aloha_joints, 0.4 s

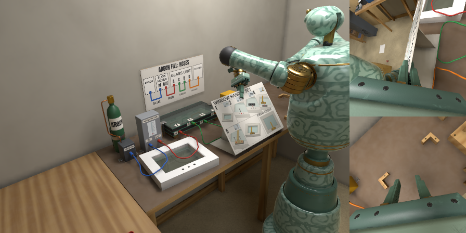R joints 117 52 -130 137 -153 94 -87, 407 -274 171, 43 -25 -87, -50 -86 0, 38. L joints 112 19 -119 94 -112 141 -89, 369 190 241, -50 50 -71, 82 -1 -58, 3. Torso joints 402. Base. Camera -468 1207 749, 75 -50 -43, -59 -80 -9
[1.956, 0.340, -2.070, 1.633, -1.962, 2.462, -1.552, 0.03, 2.040, 0.909, -2.271, 2.384, -2.670, 1.632, -1.527, 0.34, 0.402, 0.000, 0.000, 0.000]

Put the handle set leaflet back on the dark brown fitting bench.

[1.972, 0.289, -2.127, 1.513, -1.960, 2.468, -1.661, 0.04, 2.040, 0.909, -2.271, 2.383, -2.670, 1.631, -1.527, 0.34, 0.402, 0.000, 0.000, 0.000]
